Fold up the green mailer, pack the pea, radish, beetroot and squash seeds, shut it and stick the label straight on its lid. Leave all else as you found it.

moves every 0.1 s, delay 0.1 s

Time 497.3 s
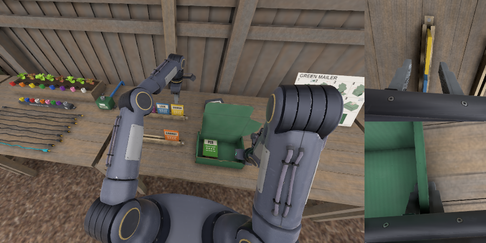C550 R580668333507588547599500486009e556542292 L494634405500600500485500401044e462575333 E508550

hold
hold
L501514497
L501528496
L500536496500499500500
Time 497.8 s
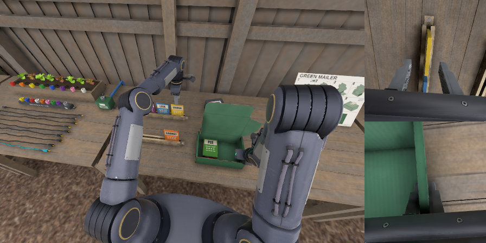C550 R580668333507588547599500486009e556542292 L493639405500600500485500401044e461575334 E508550

L500532497
L500521497
L501507498
hold
L500499499500500500497
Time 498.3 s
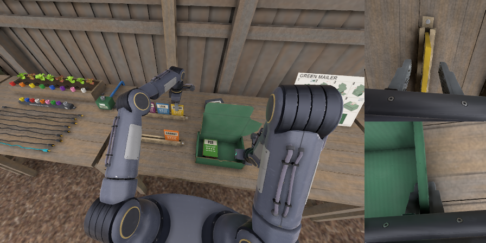C550 R580668333507588547599500486009e556542292 L494648404500600500486500401044e460577334 E508550

L500499499500500500496
hold
hold
L500499499500500500497
hold
L500499499500500500497
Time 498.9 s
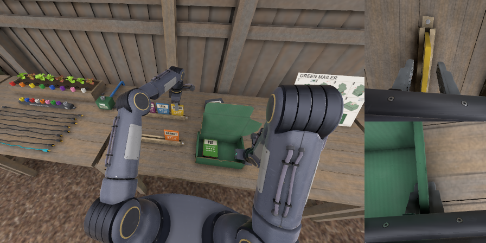C550 R580668333507588547599500486009e556542292 L493648404500600500486500401037e460577334 E508550

hold
L501499499500500500497
hold
L500499499500500500497
hold
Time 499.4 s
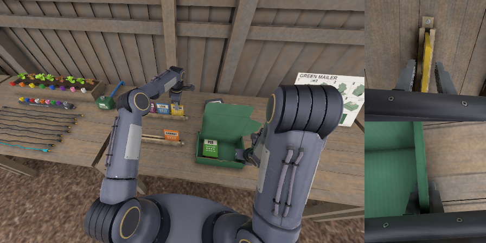C550 R580668333507588547599500486009e556542292 L494648404500600500486500401028e460577334 E508550

L500499499500500500497
hold
L501500499500500500497
hold
L500500499500500500497
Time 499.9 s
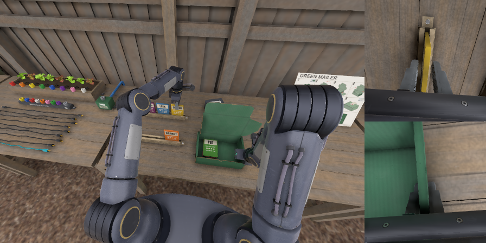C550 R580668333507588547599500486009e556542292 L494648404500600500486500401022e460577335 E508550

L500499499
L500499499500500500497
hold
L500499499501500500497
hold
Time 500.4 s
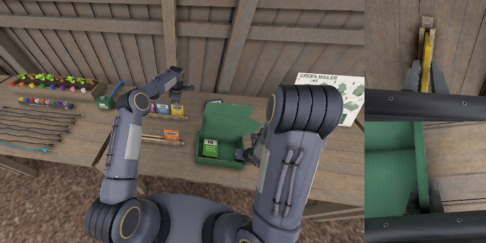C550 R580668333507588547599500486009e556542292 L494648404500600500486500401013e460577334 E508550

L500499499500500500497
hold
L500500499500500500497
L500499499
L500497499
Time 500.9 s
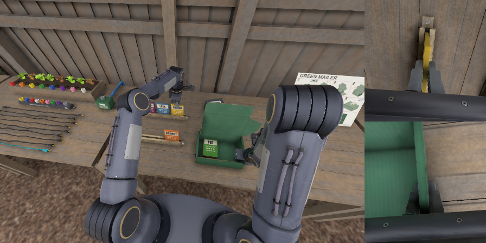C550 R580668333507588547599500486009e556542292 L494648404500600500486500401008e459577334 E508550

L500488499
L501478499
L501472499500500500496
L501474499
L500483499
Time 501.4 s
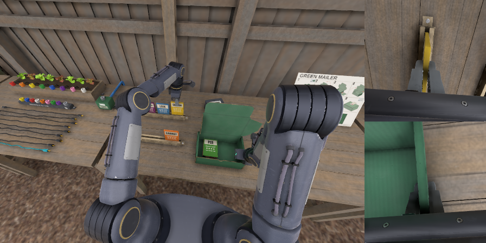C550 R580668333507588547599500486009e556542292 L494640404500600500486500401007e461574333 E508550

L500494499500500500508
hold
hold
hold
hold
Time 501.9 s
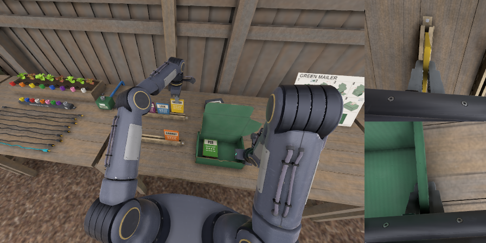C550 R580668333507588547599500486009e556542292 L494637404500600500486500401007e461574333 E508550

hold
L499478492501500500500
L498456485502500500500
L497446478503500499500e484466481
L497454474502500499500
L495470470503500500500
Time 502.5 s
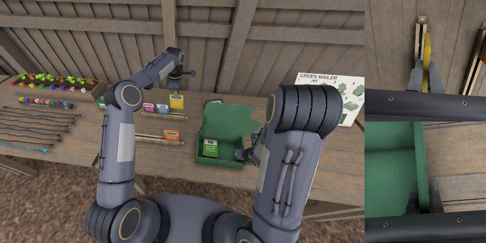C550 R580668333507588547599500486009e556542292 L492619397501600503486503401007e455561325 E508550

L496484465503500500500
L496494456504500499500
L497498448505500499500
L499500443505500499500
L500500442505500500500
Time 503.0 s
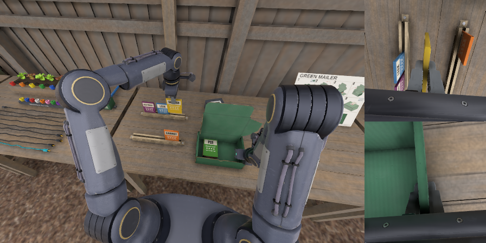C550 R580668333507588547599500486009e556542293 L491615374502599512487512402007e442543306 E508550

L502500444504500500500
L504501444504500499500
L507501445505501499500
L511502447506501499500
L520506453507500499500
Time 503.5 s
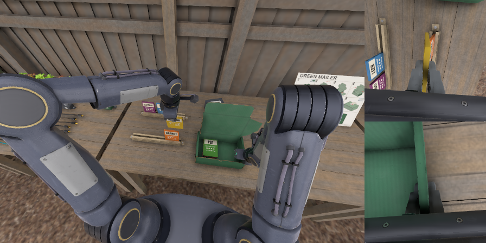C550 R580668333507588547599500486009e556542293 L493615346503597522486522404007e435533285 E508550

L529510458508500499500
L537513467508500499500
L543514476507500499500
L550514483506500499500
L554511489505501499500
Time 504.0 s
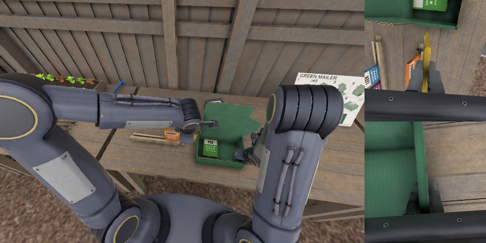C550 R580668333507588547599500486009e556542293 L513622330505594535487535407007e444532287 E508550

L554510493504500499500
L554511495504500499500
L544513499504500499500
L532515504504501499500
L520521518
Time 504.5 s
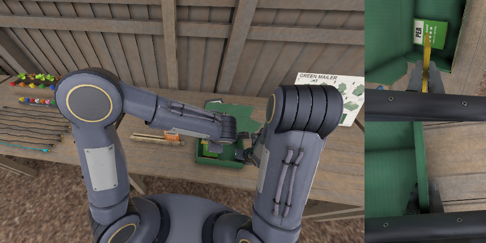C550 R580668333507588547599500486009e556542293 L537629329506591541487542410007e466537296 E508550

L514526530
L509529533e517519525
L506526526e513517521
L502524519
L501521514500500500533
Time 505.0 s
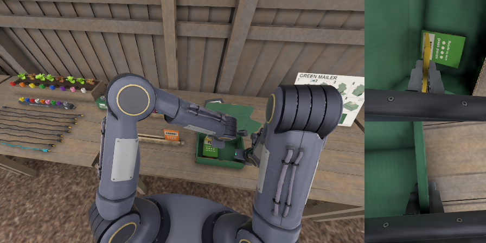C550 R580668333507588547599500486009e556542293 L542643343506591542486542410007e475545306 E508550

L500513507
L500504502
hold
hold
hold
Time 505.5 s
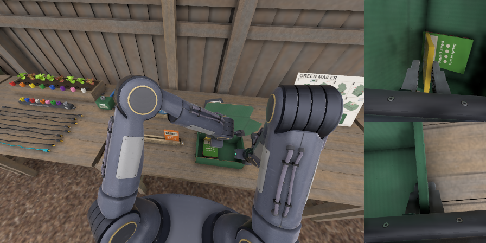C550 R580668333507588547599500486009e556542293 L542646345506591541487542410033e476547308 E508550

hold
hold
L500500498
L499507490497500500500
L498514482494500501500
L497520481491500501500
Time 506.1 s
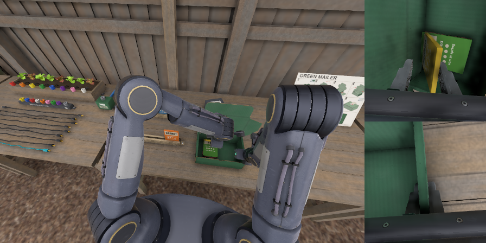C550 R580668333507588547599500486009e556542293 L542647344506591540487541410040e476547308 E508550

L497523483490500502500
L498525487490500502500
L498526489490500502500
L498524487489500501500
L498516485489500501504
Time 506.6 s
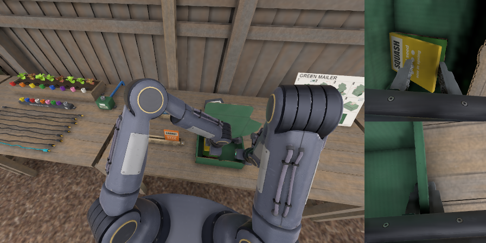C550 R580668333507588547599500486009e556542293 L540661336503597522486522404040e479555316 E508550

L498489485492500501500
L498463487495500501500
L497452489497500500500
L494456491498500500500
L484463495
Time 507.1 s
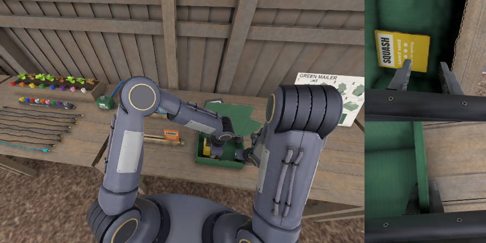C550 R580668333507588547599500486009e556542293 L539649329502599511485511402044e471549313 E508550

L472471499e467486490
L459478502499500501500
L451481505
L449486510497500501500
L449490515494500501500
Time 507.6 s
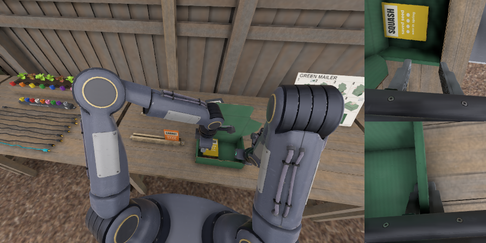C550 R580668333507588547599500486009e556542293 L521636330502599510485510402044e451542306 E508550

L449494520493500501500
L452496522494500501500
L453498525496500501500
L455499528
L456499531
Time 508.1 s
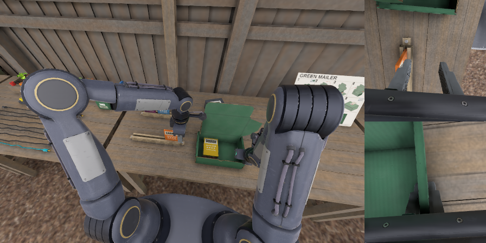C550 R580668333507588547599500486009e557542293 L495633341501600500485500401044e435542302 E508550

L457499534
L459500536500501501500
L461500538
L463500540500501500500
L466500543
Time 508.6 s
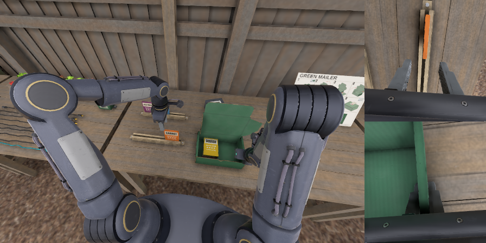C550 R580668333507588547599500486009e557542293 L476633358500600499484499401044e429544303 E508550

L468500544501501500500
L471500545
L473499546e498525526
L474499548
L477499549
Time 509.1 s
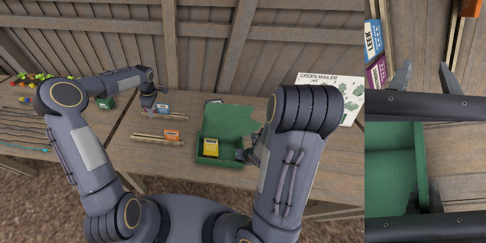C550 R580668333507588547599500486009e557542292 L458633384500600500483500401044e427557316 E508550

L480499550501501501500
L483499546
L486499543
L490499532
L496499516
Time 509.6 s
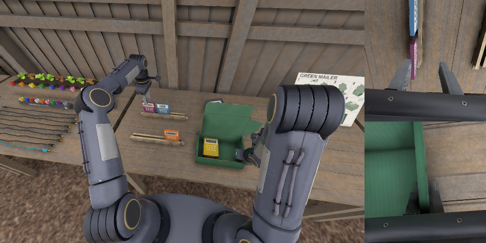C550 R580668333507588547599500486009e557542292 L448633407500600500482500402044e436575331 E508550

L499499504
hold
L501499499500500500500
hold
hold
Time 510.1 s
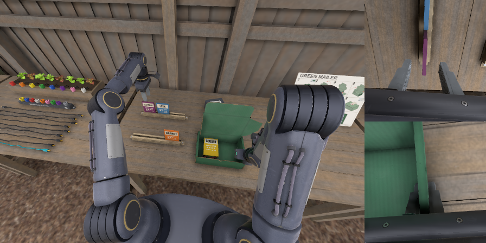C550 R580668333507588547599500486009e557542292 L447633410500600500482500402044e437577332 E508550

L500514499500499500500
L499528500500498500500
L498537500500496500500
L499533500501496500500
L500520499
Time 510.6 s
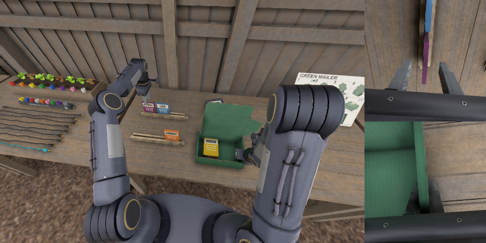C550 R580668333507588547599500486009e557542292 L447645410500600500486500401044e435580333 E508550

L500507499
hold
L501499499500500500497
L501499499500500500496
hold
hold
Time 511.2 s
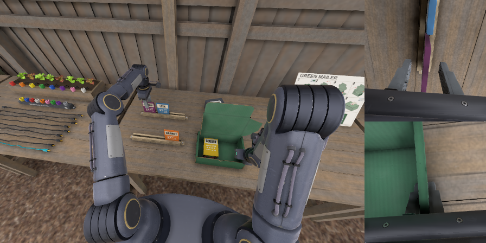C550 R580668333507588547599500486009e557542292 L447648410500600500486500401044e434581333 E508550

L501499499500500500497
hold
L501499499500500500497
hold
L500499499500500500497
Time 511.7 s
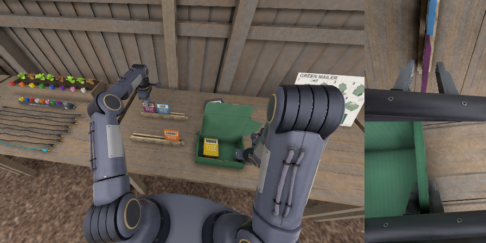C550 R580668333507588547599500486009e557542292 L447648411500600500487500401034e435581333 E508550

hold
L500499499500500500497
hold
L501499499500500500497
hold
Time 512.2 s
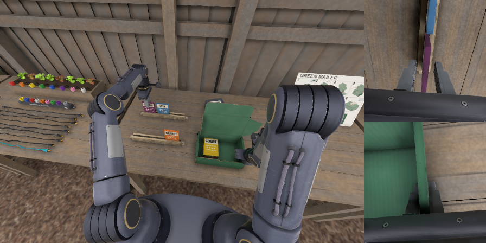C550 R580668333507588547599500486009e557542292 L446648411500600500486500401025e435581333 E508550

L501499499500500500497
hold
L501499499500500500497
hold
L500499499500500501497
